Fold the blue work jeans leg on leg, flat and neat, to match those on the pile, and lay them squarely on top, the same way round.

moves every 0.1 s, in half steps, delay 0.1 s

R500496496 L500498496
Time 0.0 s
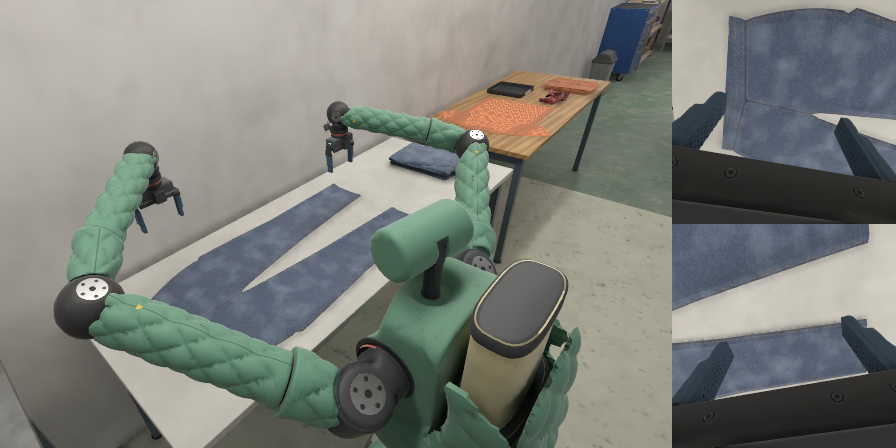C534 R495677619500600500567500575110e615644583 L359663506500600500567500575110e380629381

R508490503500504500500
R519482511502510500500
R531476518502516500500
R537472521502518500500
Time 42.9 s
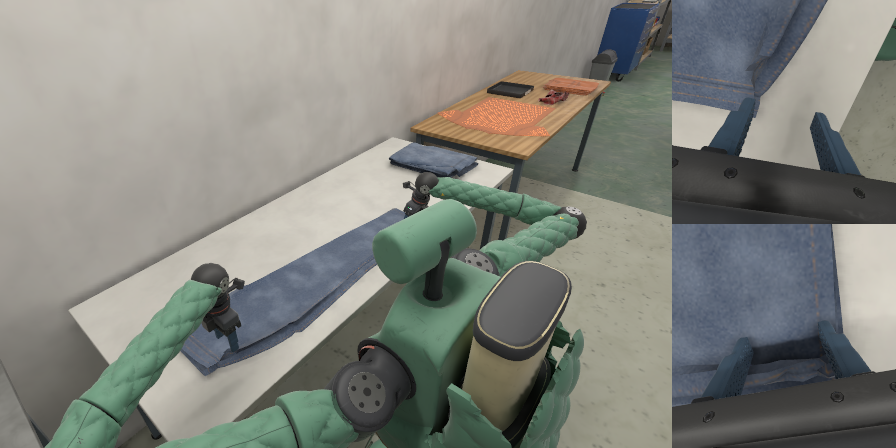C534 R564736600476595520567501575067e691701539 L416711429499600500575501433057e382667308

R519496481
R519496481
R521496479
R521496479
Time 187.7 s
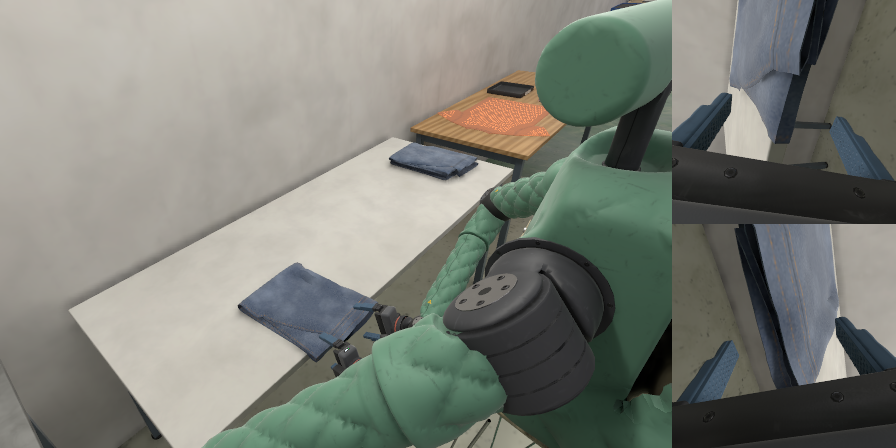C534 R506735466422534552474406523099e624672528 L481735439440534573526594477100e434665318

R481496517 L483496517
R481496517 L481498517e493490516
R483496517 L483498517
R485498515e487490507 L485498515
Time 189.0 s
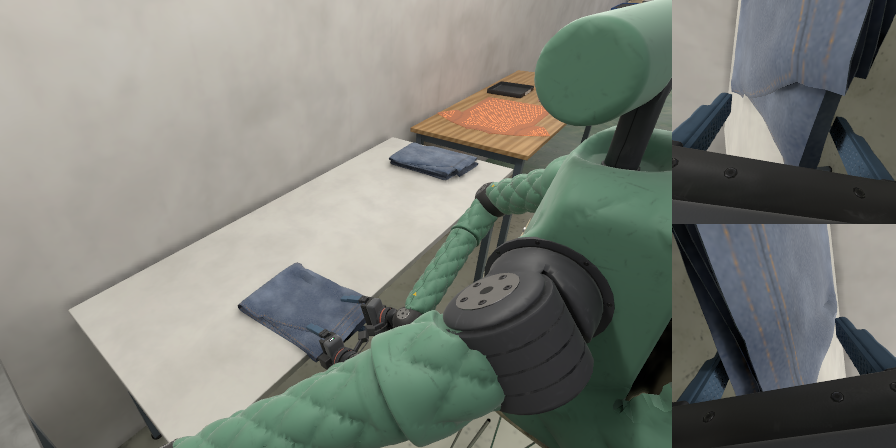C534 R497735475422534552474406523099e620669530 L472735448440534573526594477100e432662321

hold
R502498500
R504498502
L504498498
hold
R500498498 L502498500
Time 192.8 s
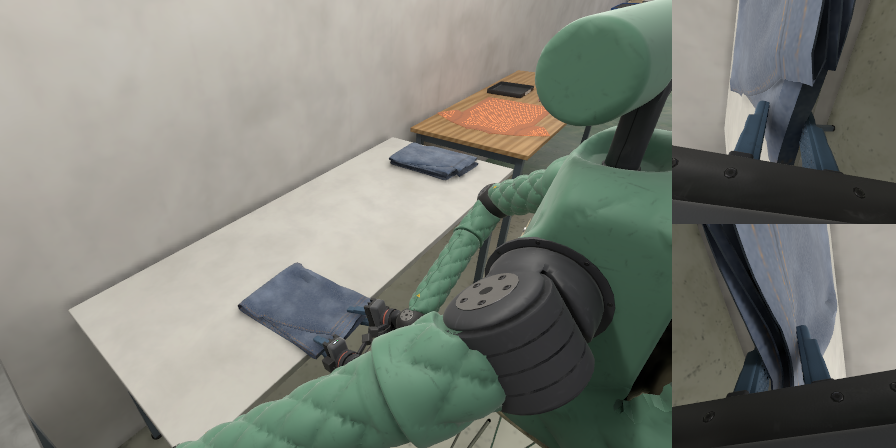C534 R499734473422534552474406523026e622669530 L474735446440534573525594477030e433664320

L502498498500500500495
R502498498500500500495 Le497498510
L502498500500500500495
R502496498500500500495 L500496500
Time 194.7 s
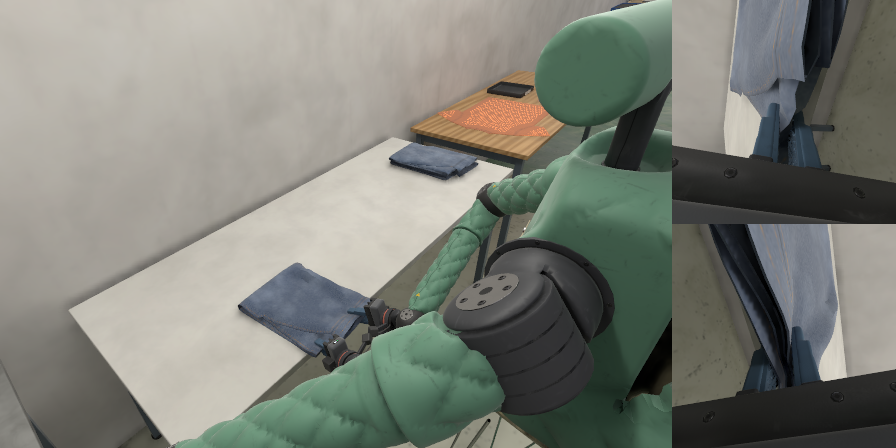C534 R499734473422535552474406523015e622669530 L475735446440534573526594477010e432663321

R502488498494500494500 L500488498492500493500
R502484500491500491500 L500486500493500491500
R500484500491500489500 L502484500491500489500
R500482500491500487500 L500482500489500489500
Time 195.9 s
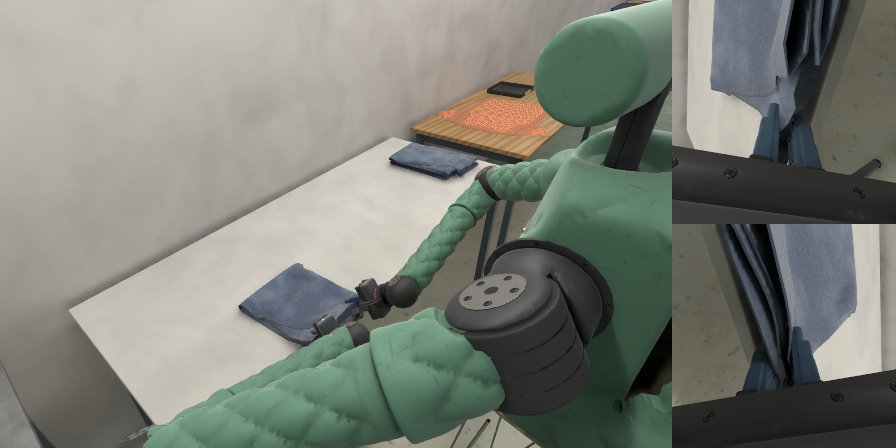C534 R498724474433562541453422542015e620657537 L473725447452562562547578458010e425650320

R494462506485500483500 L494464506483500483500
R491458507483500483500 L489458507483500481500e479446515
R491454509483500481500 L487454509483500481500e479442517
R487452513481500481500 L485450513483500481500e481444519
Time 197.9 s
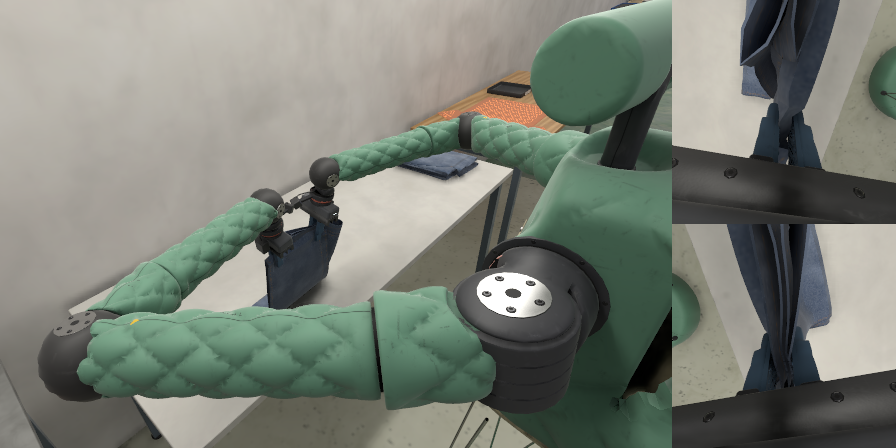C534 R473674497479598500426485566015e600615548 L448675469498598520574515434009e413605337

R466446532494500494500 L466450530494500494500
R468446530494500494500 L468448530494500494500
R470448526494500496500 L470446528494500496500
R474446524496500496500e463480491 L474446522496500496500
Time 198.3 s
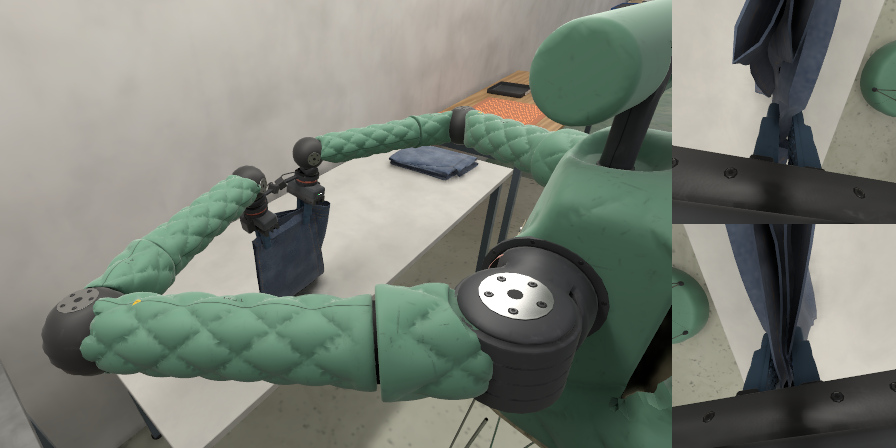C534 R465664503485599495426492566015e593610548 L441664476503599516574508433009e414600343

R479446521496500496500e463476491 L479446519496500496500
R483444517496500496500 L483448517
R485448515 L483450515498500498500
R487450513498500498500 L485452513498500498500e504482530
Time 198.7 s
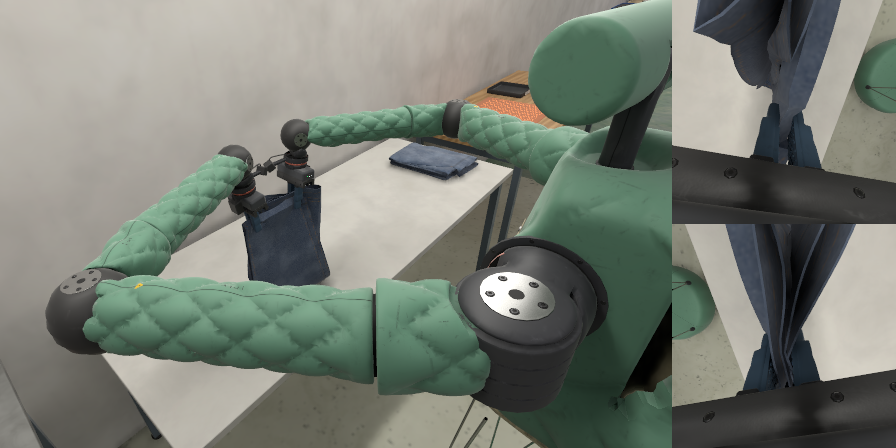C534 R460653508488599492425496566015e589605547 L435654481506599513574504433009e414596347

R487450511 L485450513498498498500
R487450511498500498500 L489452511498500498500
R489452509 L491454509498500498500
R491454507498500498500 L493456508498500498500
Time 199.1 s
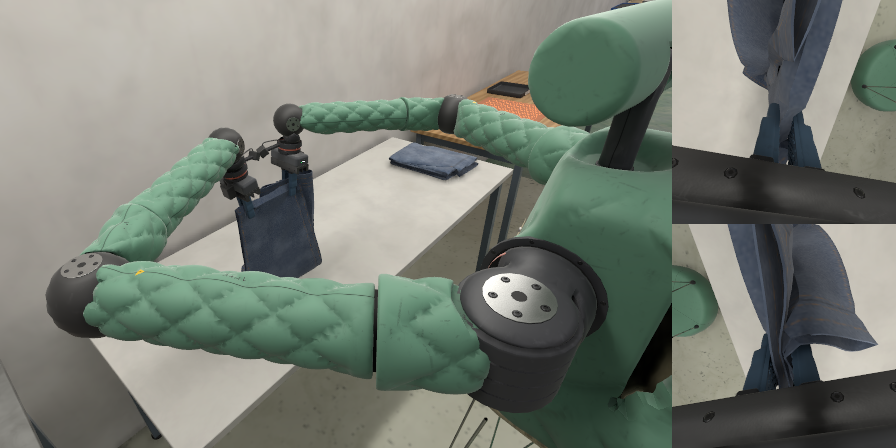C534 R456644511490599491425498566015e585601546 L432644484508599512575502433009e415591350

R496458506e478486492 L494460506
R496460504498500500500e476482492 L494462504498500500500
R498464504498500500500e478490492 L498466502
R500476502 L500478502498500498500
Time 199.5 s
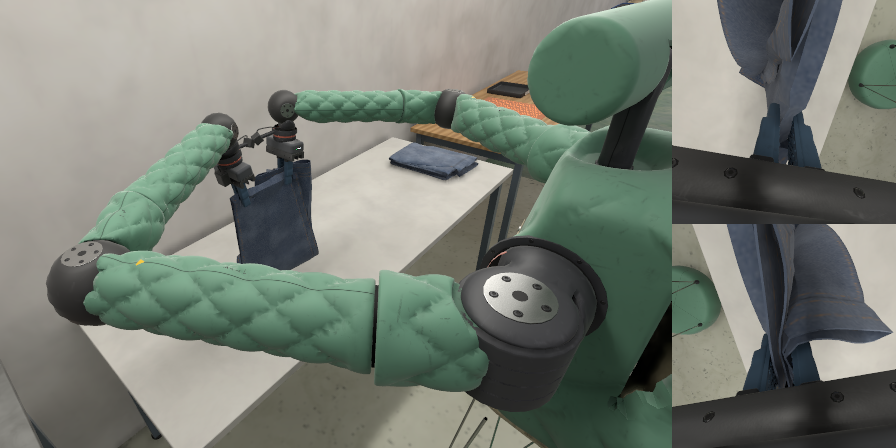C534 R454636513490599490425500567015e583596545 L430636486509599511575501433009e415588352

hold
hold
hold
hold
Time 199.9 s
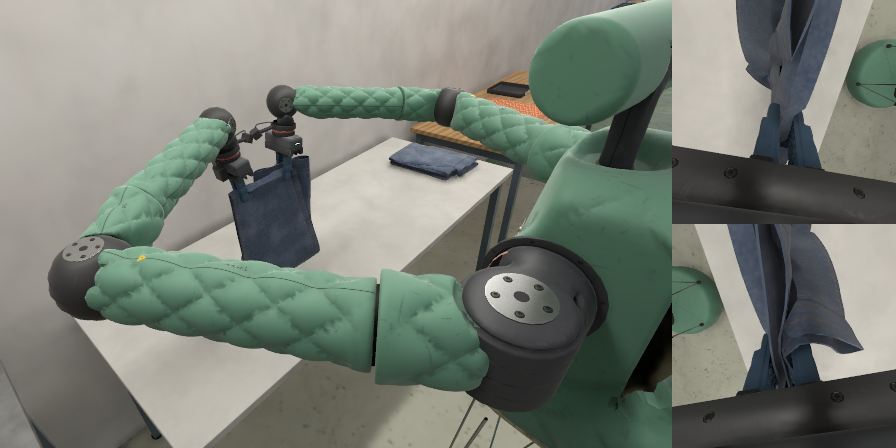C534 R454633514491599489425500567015e583595545 L429634486510599510575499433009e415587353

hold
hold
hold
hold
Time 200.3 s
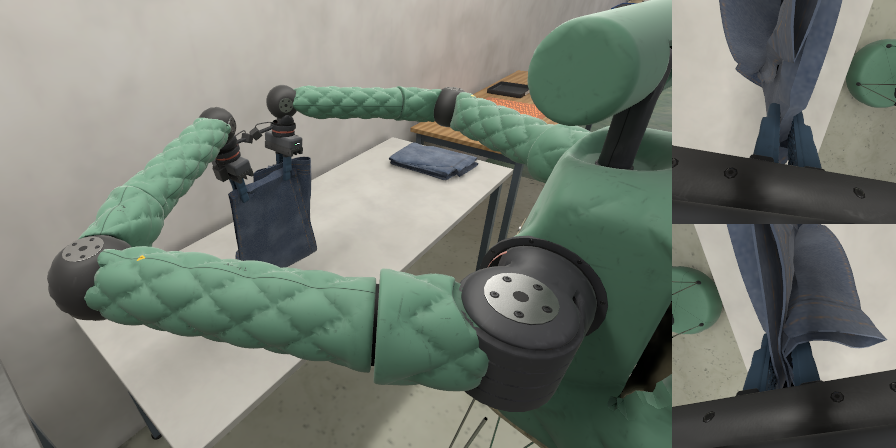C534 R454633514491599490425500567015e583595545 L429634486510599510575500433009e415587353

hold
hold
hold
hold
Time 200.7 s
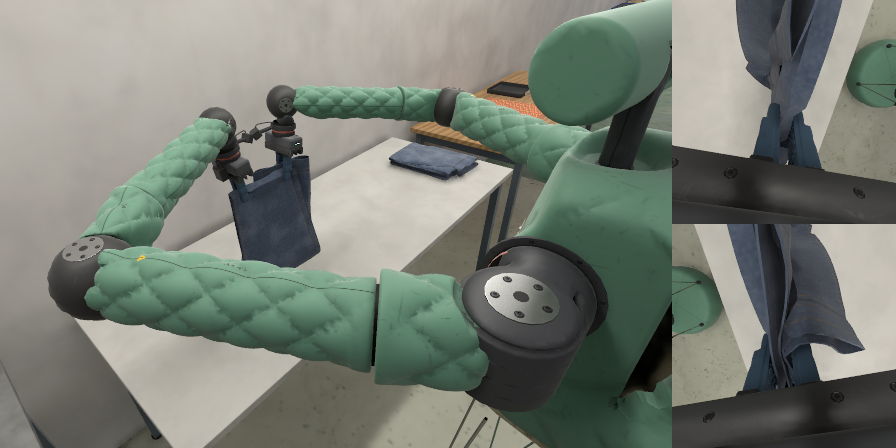C534 R454633514491599490425500567015e583595545 L429634486510599510575500433009e415587353

hold
hold
hold
hold
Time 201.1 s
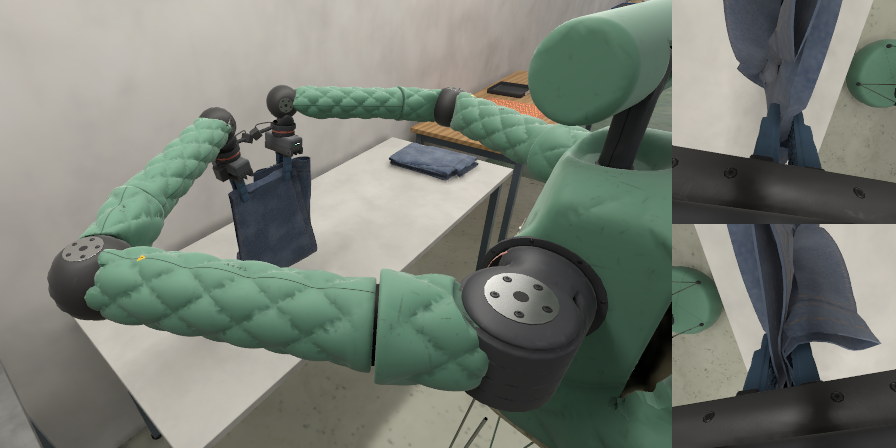C534 R454633514491599490425500567015e583595545 L429634486510599510575500433009e415587353

hold
hold
hold
hold
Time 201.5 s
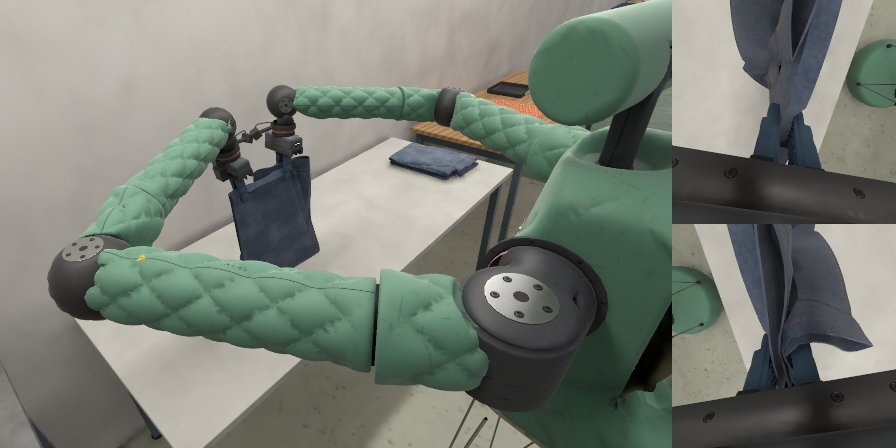C534 R454633514491599490425500567015e583595545 L429634486510599510575500433009e415587353

hold
hold
hold
hold
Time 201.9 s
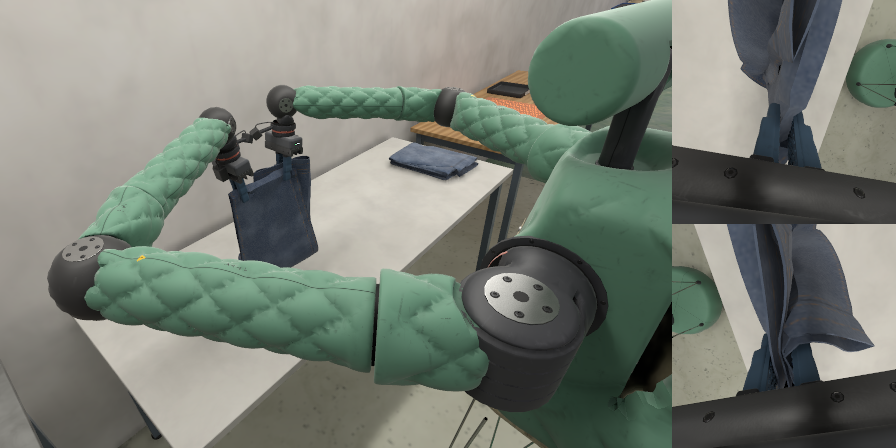C534 R454633514491599490425500567015e583595545 L429634486510599510575500433009e415587353

hold
hold
hold
hold
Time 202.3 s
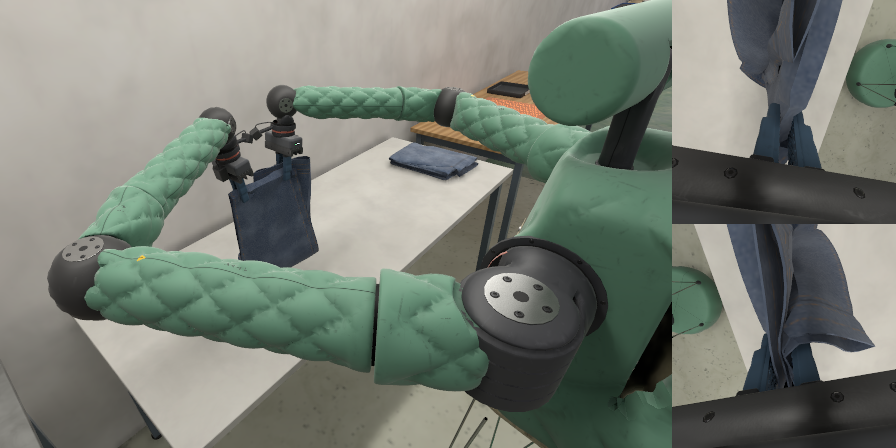C534 R454633514491599490425500567015e583595545 L429634486510599510575500433009e415587353

hold
hold
hold
hold
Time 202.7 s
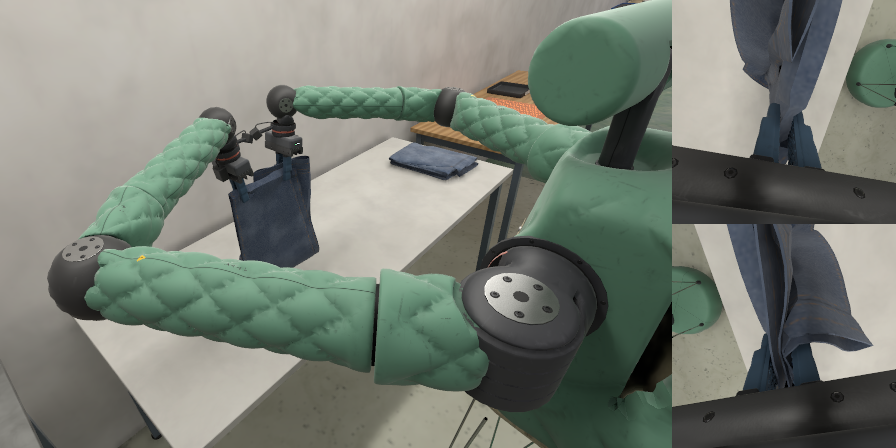C534 R454633514491599490425500567015e583595545 L429634486510599510575500433009e415587353

hold
hold
hold
hold
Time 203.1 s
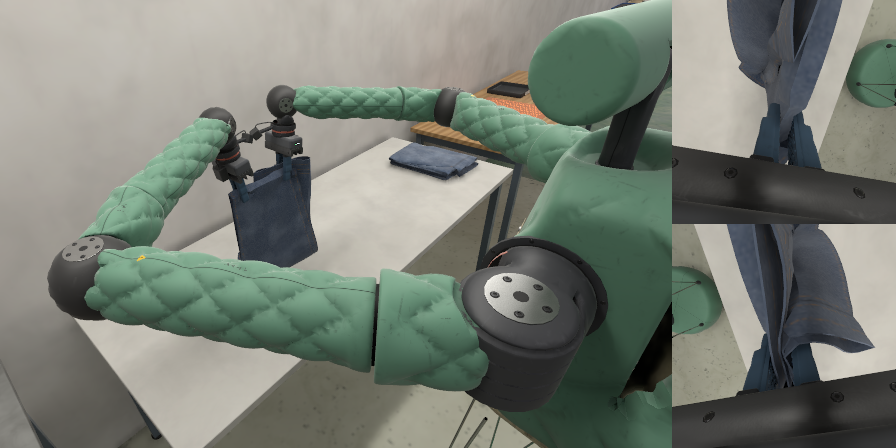C534 R454633514491599490425500567015e583595545 L429634486510599510575500433009e415587353

hold
hold
hold
hold
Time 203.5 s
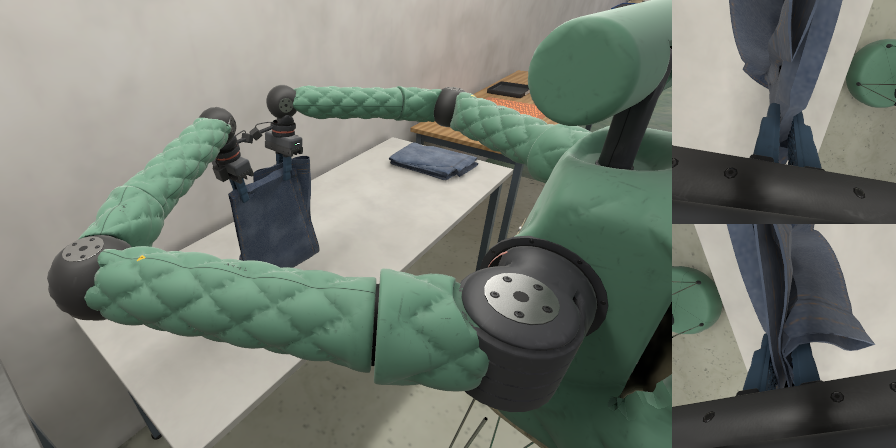C534 R454633514491599490425500567015e583595545 L429634486510599510575500433009e415587353

hold
hold
hold
hold
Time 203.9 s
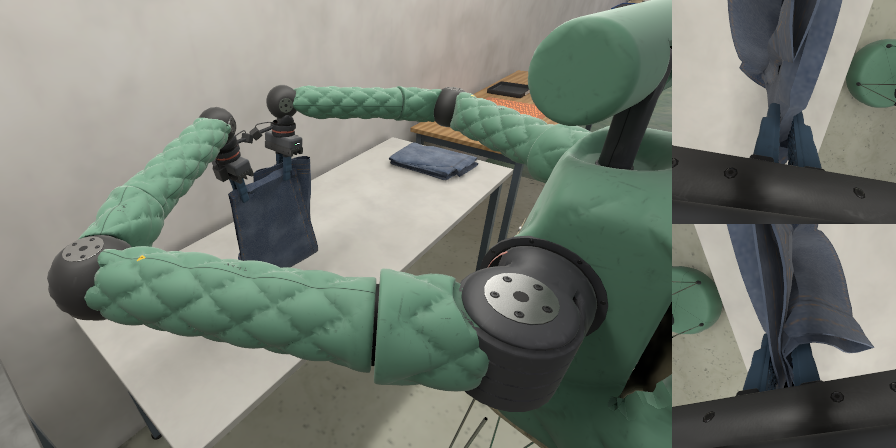C534 R454633514491599490425500567015e583595545 L429634486510599510575500433009e415587353

hold
hold
hold
hold
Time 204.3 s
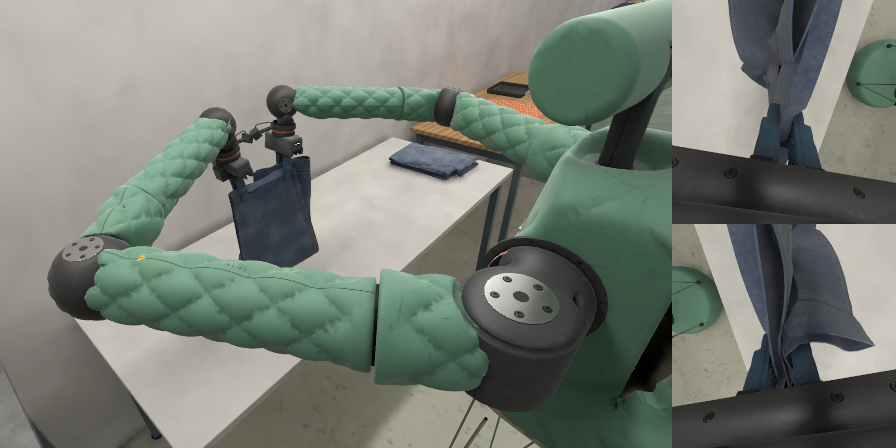C534 R454633514491599490425500567015e583595545 L429634486510599510575500433009e415587353

hold
hold
B500499500
B500497500
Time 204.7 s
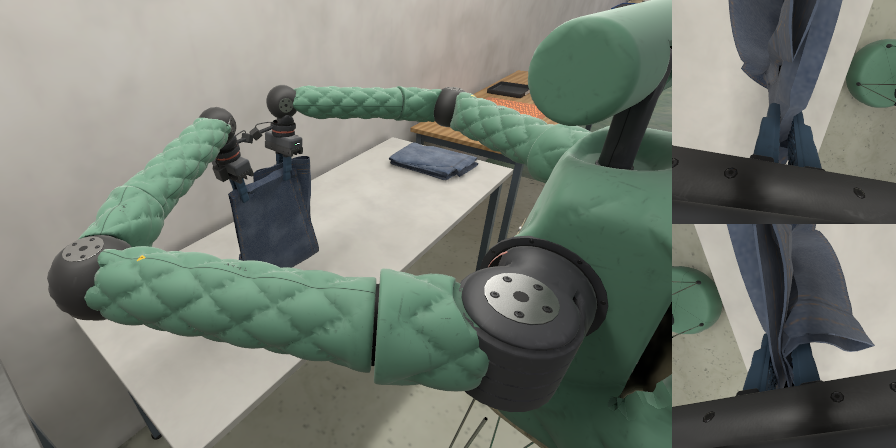C534 R454633514491599490425500567015e583595545 L429634486510599510575500433009e415587353

B501493500
B503489500
B503486500
B504482500
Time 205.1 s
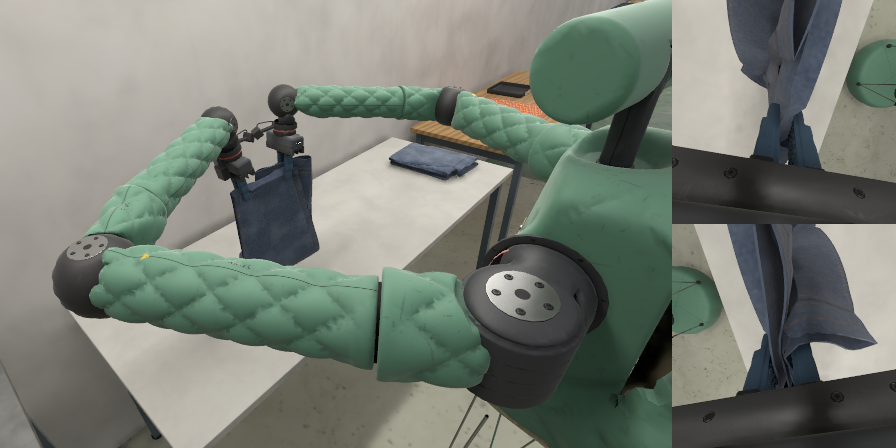C534 R455633515491599490425500566015e584595548 L431634488510599510575500433009e417587356

B505479500
L504494498 B506475499
B506472499
B507468500
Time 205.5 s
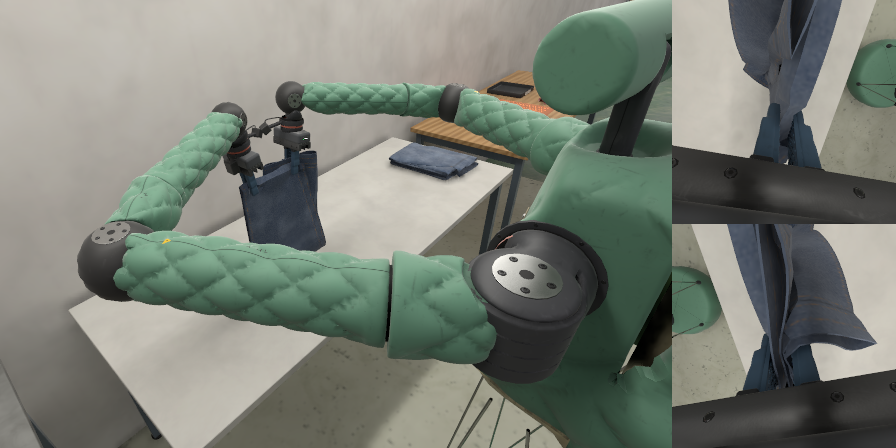C534 R460634524491599490425500567015e589595556 L435634496510599510574500433009e421587364

B507465500
R504494500 B508461499
B509459499
B510456499
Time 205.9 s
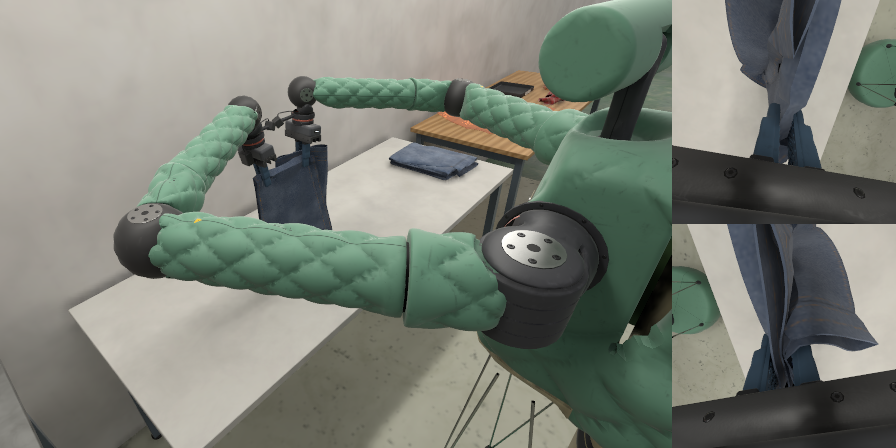C534 R467633537491599490425500567015e597595569 L443634509510599510574500433009e429587377

B510453499
B511450499
B511449499
B512445499
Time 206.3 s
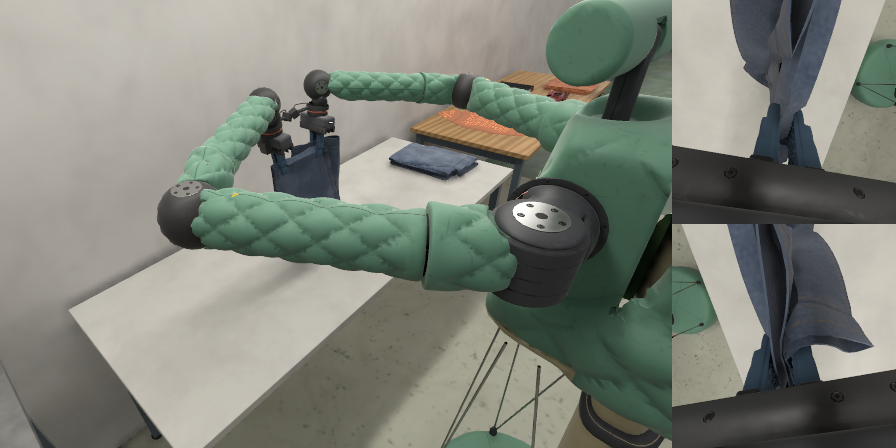C534 R478634555491599490426500567015e607595586 L453634528510599510574500433009e438587395

B512443499
B513442499
B513440499
B513438499
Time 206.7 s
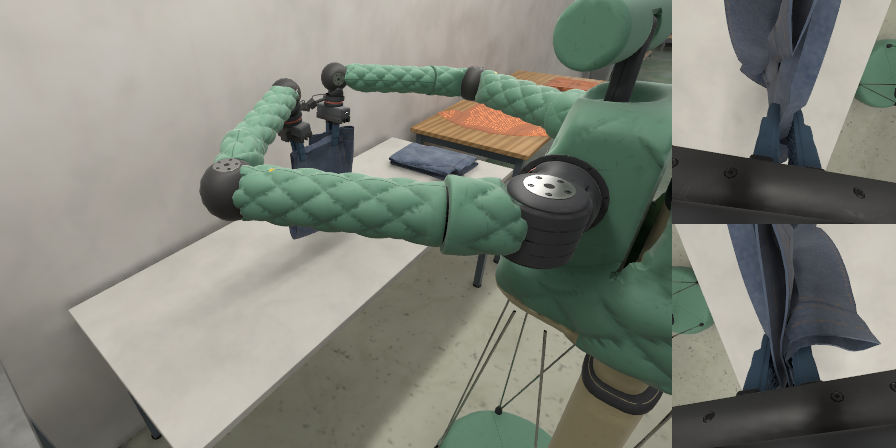C534 R490633577491599490426500567015e619595608 L466634549510599510574500433009e450587417

B513438499
B514436499
B514436499
B515434499
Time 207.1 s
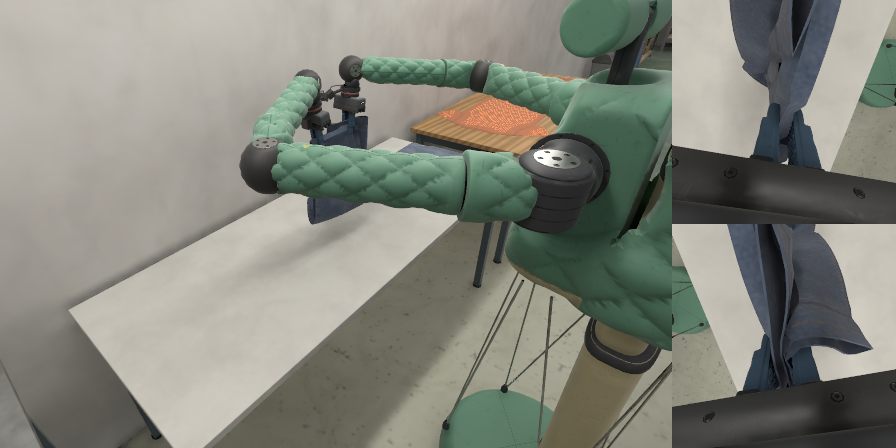C534 R504634601491599490426500567015e633595631 L480634573510599510574500433009e464587441

B514436499
B514434498
B514435498
B514434499
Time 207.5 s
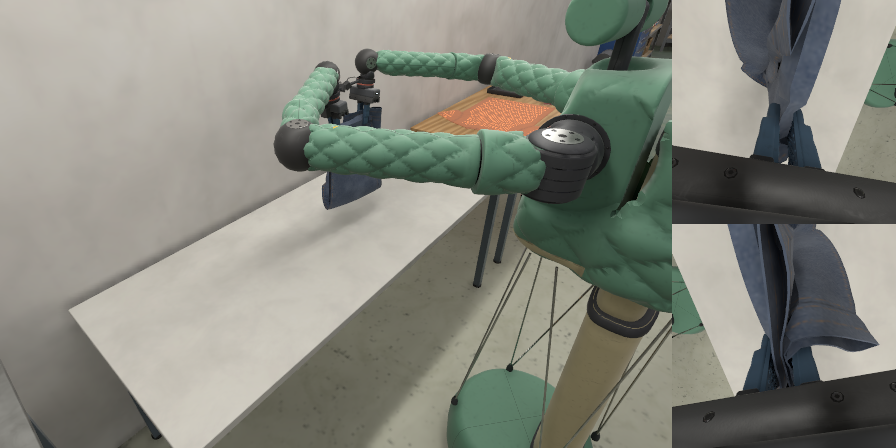C534 R519634627491599490426500568015e649595656 L494634599510599510574500432009e479587467

B514435499
B514436499
B515435499
B514437499
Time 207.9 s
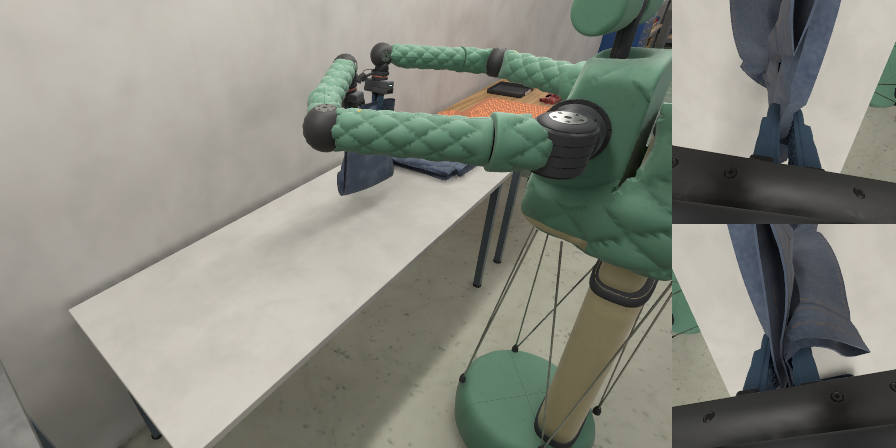C534 R534633652490599490426500568015e664595681 L510634625510599510573500432009e493587492

B513438499
B513439499
B513440499
B512444499
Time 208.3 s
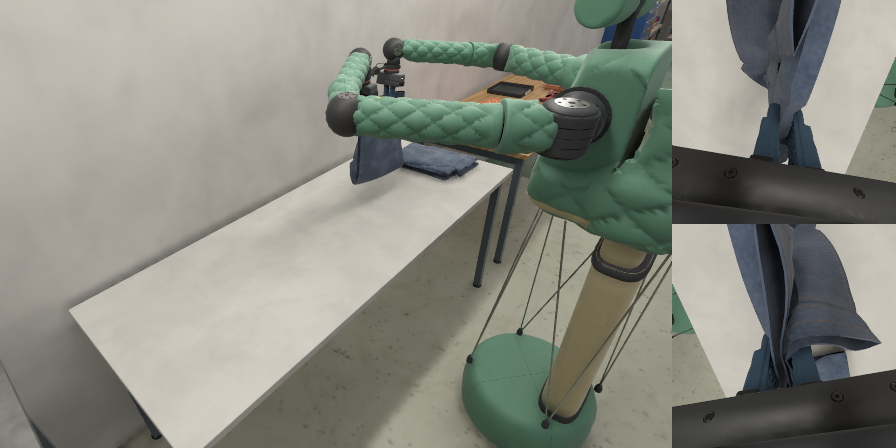C534 R549633676490599490427500568015e678595705 L524634649510599510573500432009e507587516

B512444499
B512446499
B511450499
B511450499
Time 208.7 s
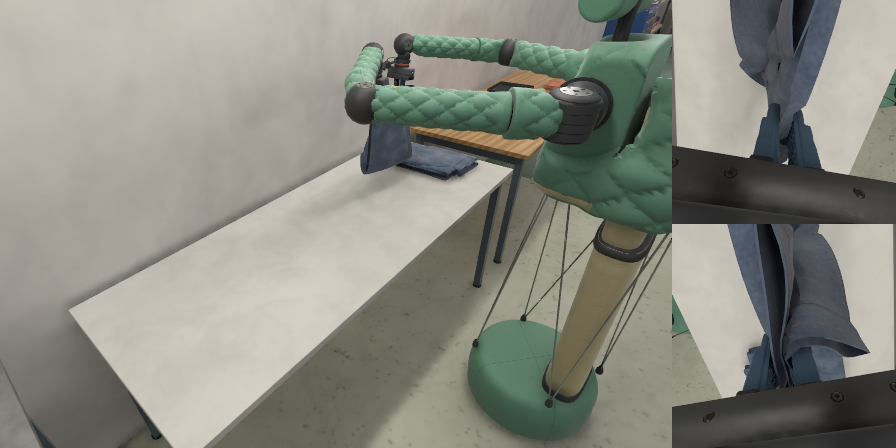C534 R562634698490599490427500568015e691595726 L537634670510599510573500432009e519587538

B510454500
B510456500
B509459499
B508463499
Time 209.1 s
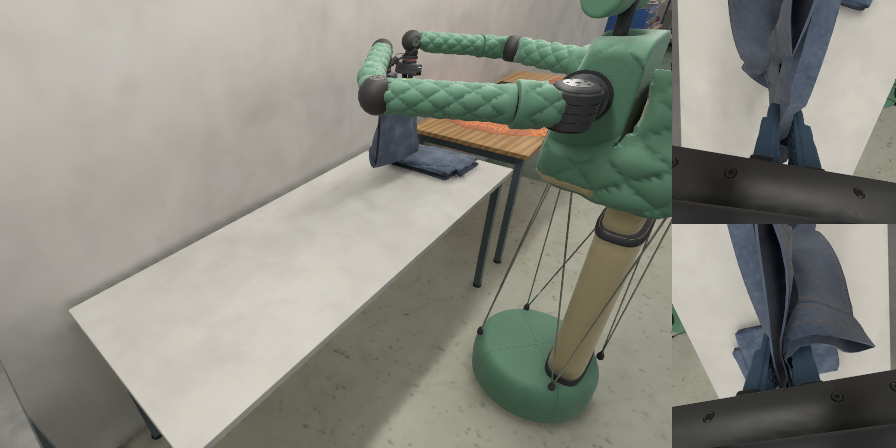C534 R572634715490599490427500568015e702595744 L547634688510599510573500432009e530587556

B508466500
B507469500
B506471499
B505476500
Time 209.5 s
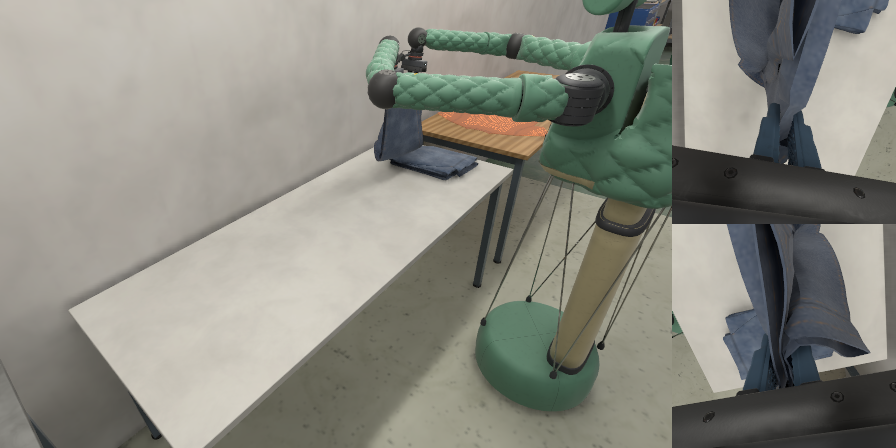C534 R580633729490599490427500568015e710595757 L555634702510599510573500431009e537587569

B504480500
B504483499
B503486500
B502490500
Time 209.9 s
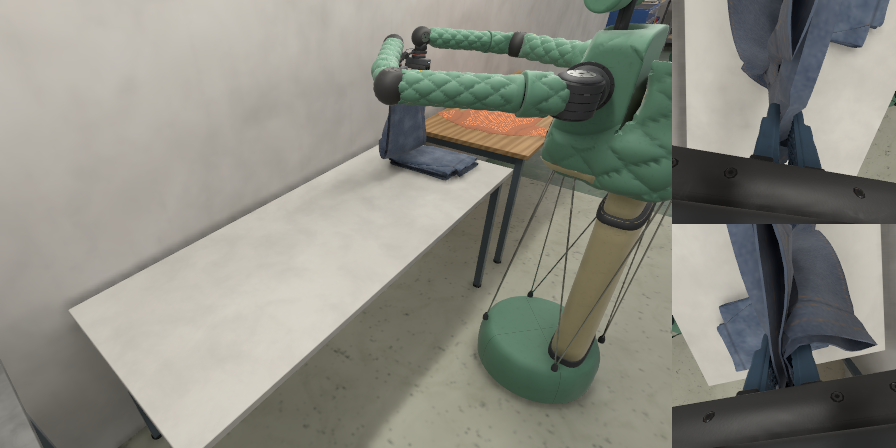C534 R586633737490599490427500568015e715595765 L560634710510599510573500431009e542587577

B501494500
hold
hold
hold
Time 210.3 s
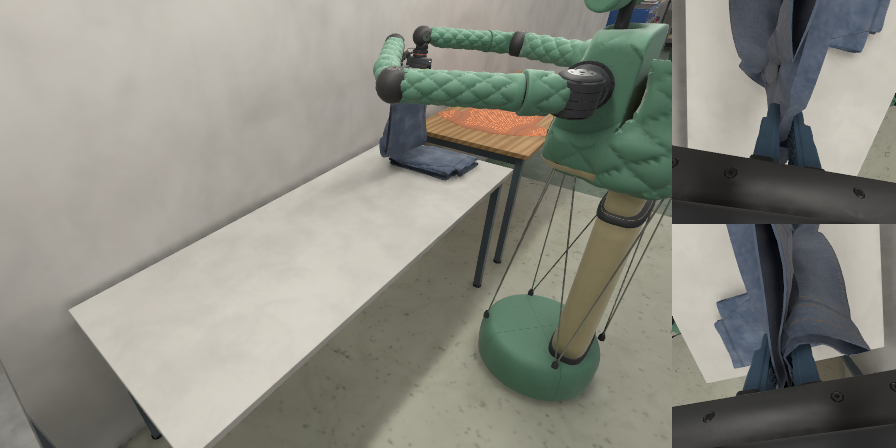C534 R587634740490599490427500568015e716595768 L562634713510599510573500431009e544587580

R502496496
L502498498
hold
hold
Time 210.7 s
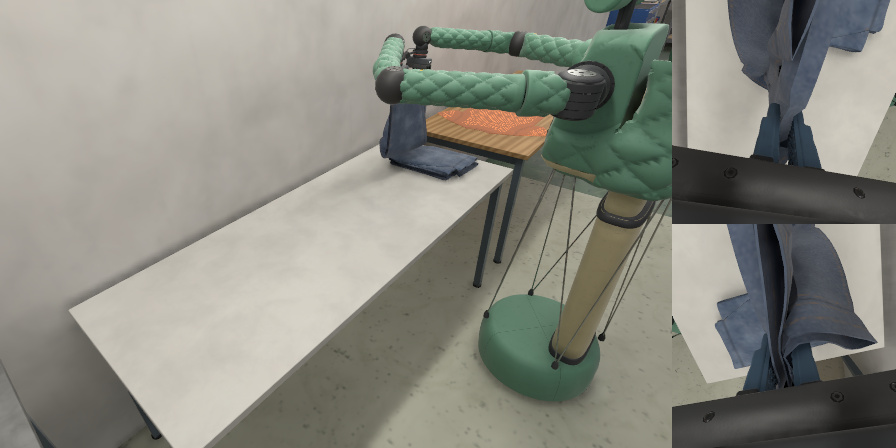C534 R587634739490599490427500568015e717595768 L562634712510599510573500431009e544587580

hold
hold
hold
hold
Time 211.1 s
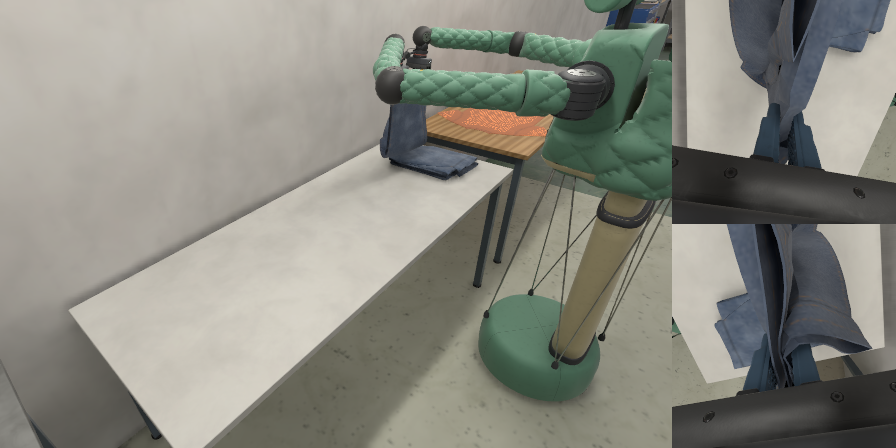C534 R587634739490599490427500568015e717595768 L562634712510599510573500431009e544587580

hold
hold
hold
hold
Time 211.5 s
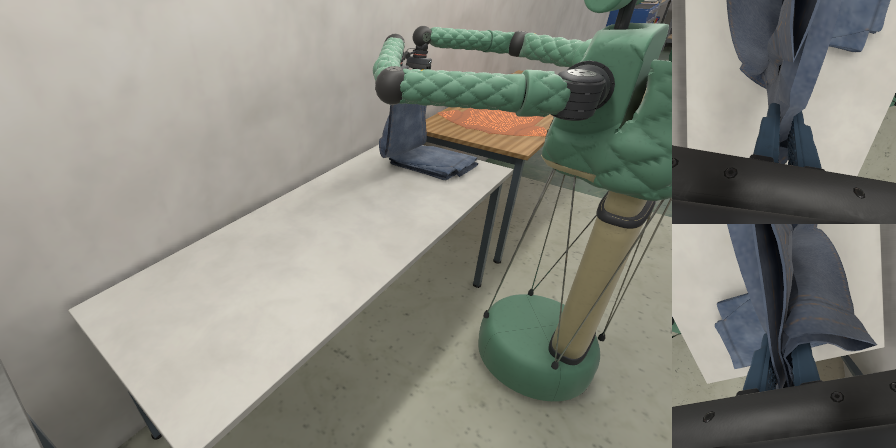C534 R587634739490599490427500568015e717595768 L562634712510599510573500431009e544587580

hold
hold
hold
hold
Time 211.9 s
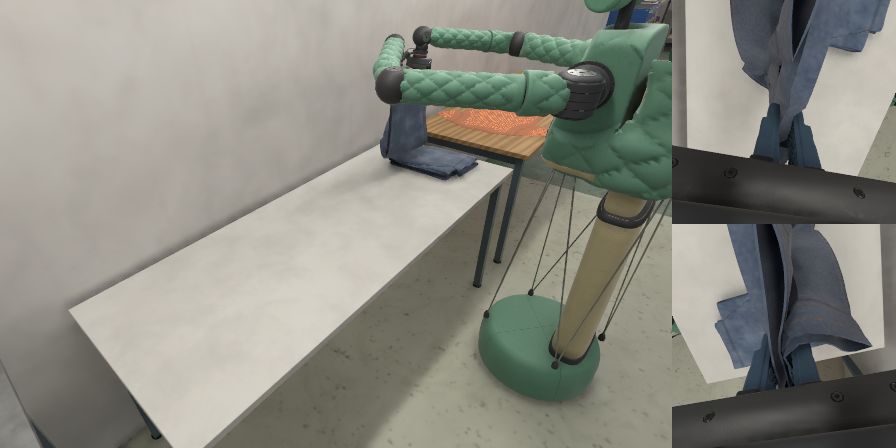C534 R587634739490599490427500568015e717595768 L562634712510599510573500431009e544587580

hold
hold
hold
hold
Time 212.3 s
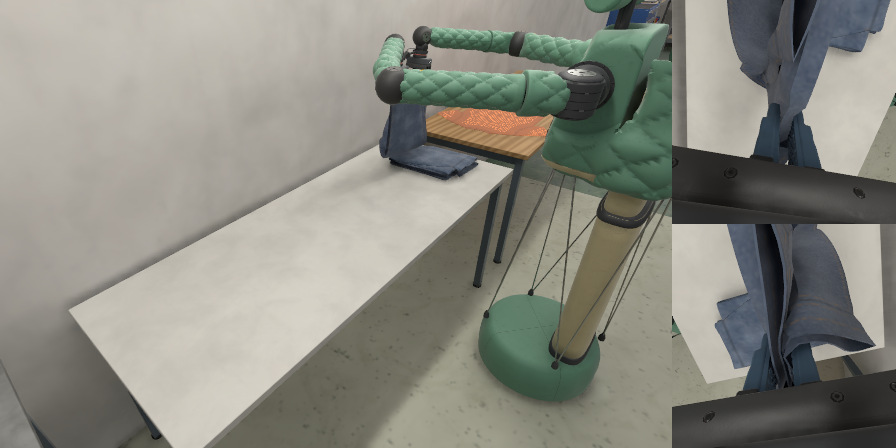C534 R587634739490599490427500568015e717595768 L562634712510599510573500431009e544587580

hold
hold
hold
hold
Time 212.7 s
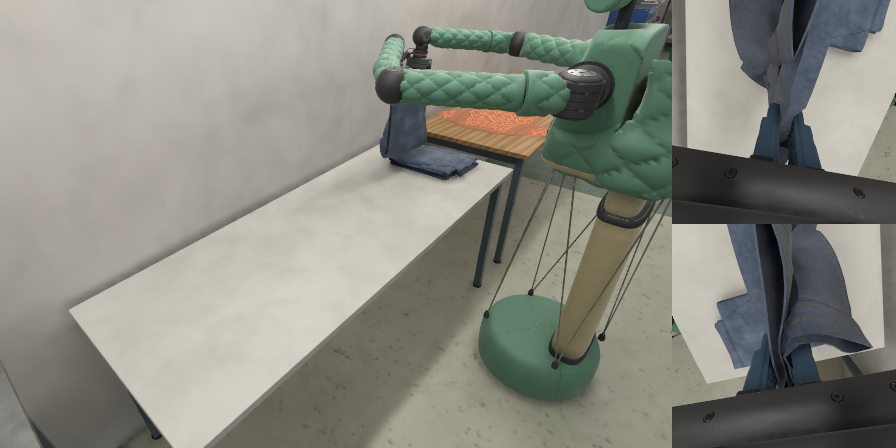C534 R587634739490599490427500568015e717595768 L562634712510599510573500431009e544587580

hold
hold
hold
hold
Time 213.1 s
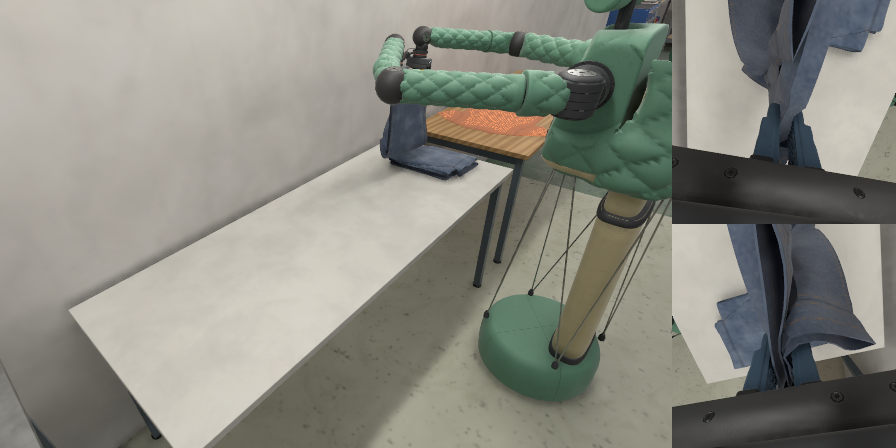C534 R587634739490599490427500568015e717595768 L562634712510599510573500431009e544587580

hold
hold
hold
hold
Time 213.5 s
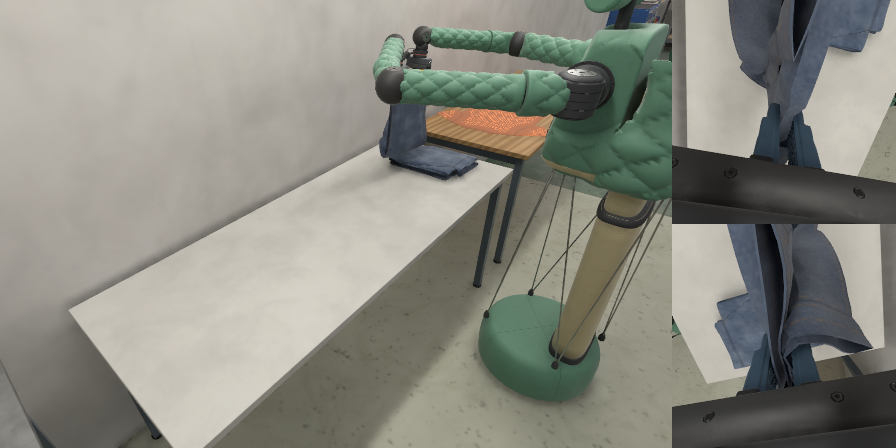C534 R587634739490599490427500568015e717595768 L562634712510599510573500431009e544587580

hold
R503494512 L503494510
R504494524 L504494522
R506494532 L506496530
R506496532 L504498532
R506494532 L506496532
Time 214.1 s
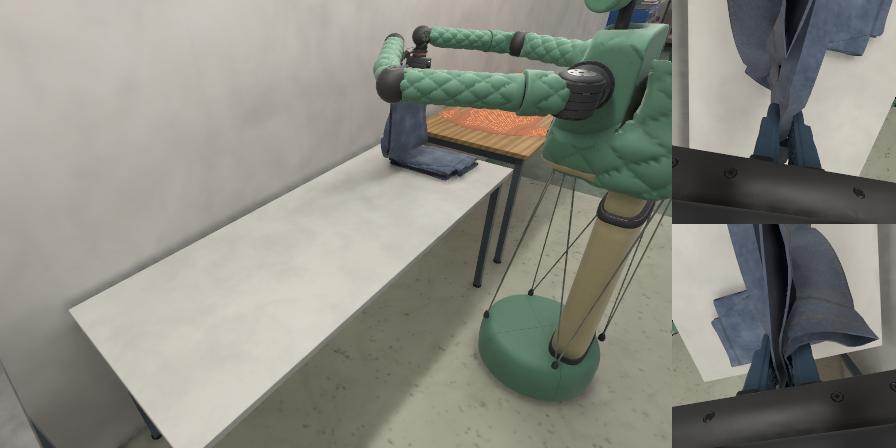C534 R587634744491599490427500568015e717595768 L562634716510599510573499431009e545587584

R506494532 L504496532
R505494536 L504496534
R503496536 L503498536
R503496536 L503498536
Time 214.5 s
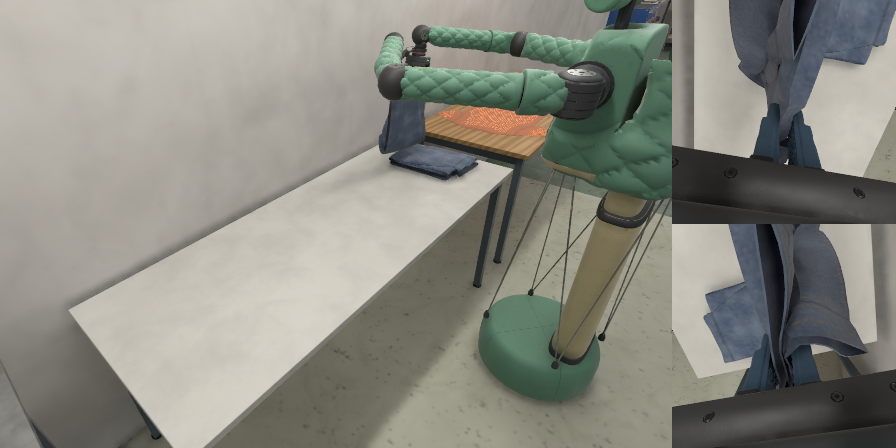C534 R588634751490599490427500568015e719596768 L562635724510599510573499431009e547587592

R503496538 L503498536e520504554
R501496538 L501498536
R499496538 L501498538
R500498536e478500494 L498500536
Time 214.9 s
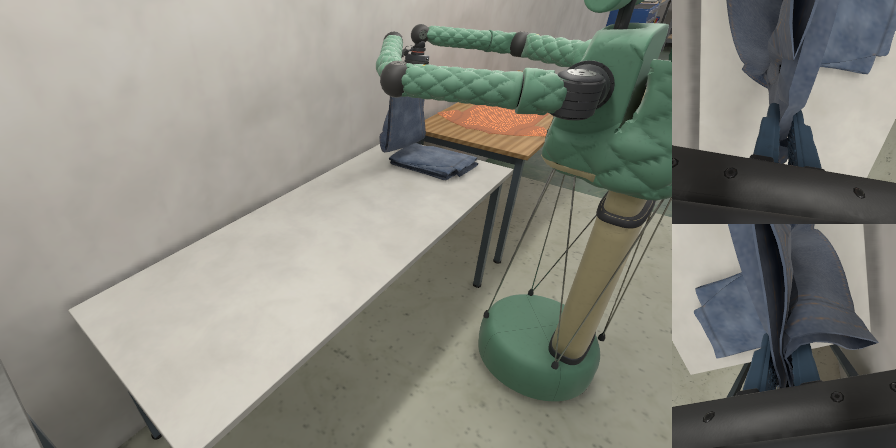C534 R588635760490599489427500568015e720596769 L563635733510599510573499431009e550587600

R500498536 L498500536e524510556
R497496538502500500500 L498500536
R497492538 L495494538502500502500
R497504538e465520490 L495506538
